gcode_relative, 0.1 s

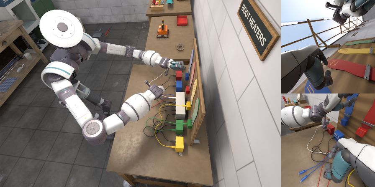R 691 -71 131, -45 21 -87, 71 67 -22, 11, tips 24 36 134, 26 80 135, 9 54 93. L 921 51 321, 90 -40 16, 38 56 -73, 11, tips 24 -36 133, 26 -80 136, 9 -54 93. Base. Camera 802 -835 1127, -17 60 -78, 98 14 -11

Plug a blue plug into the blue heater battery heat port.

T1 G91 G1 X-11.8 Y7.7 Z-7.8 A0.7 B-0.1 C8.0 S10.6
T2 G91 G1 X0.0 Y0.0 Z0.0 A0.0 B0.0 C0.0 S11.0
